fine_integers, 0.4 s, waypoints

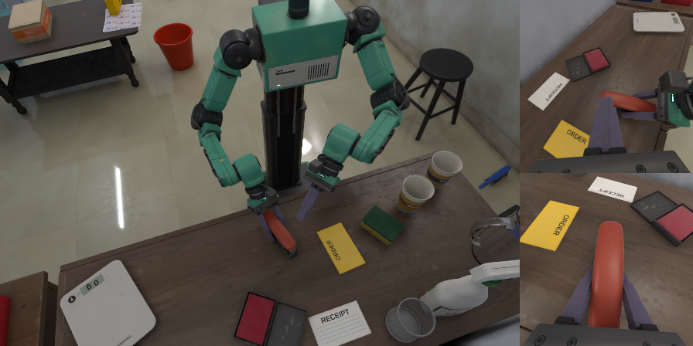R 534 -194 33, 62 21 -76, 33 -94 1, 40. L 560 -132 164, 45 -56 -70, -78 -62 0, 0. Camera 926 -286 936, -57 8 -82, 22 97 -6
53434,-19423,3275,-28041,-4786,-10460,4006,55971,-13243,16396,23566,-11347,9986,0

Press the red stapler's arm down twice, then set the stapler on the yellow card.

53332,-19050,1694,-27964,-4833,-10467,2989,58170,-16044,11876,23570,-11359,9999,0
